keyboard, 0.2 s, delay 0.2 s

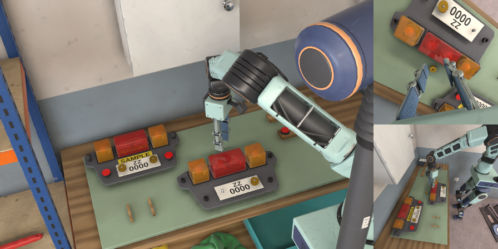R 29 1047 1154, 1 100 1, -43 1 -90, 40. Base. Camera 1187, -5 64 76, 100 8 0

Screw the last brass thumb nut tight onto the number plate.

> a13 f13 w15 q22
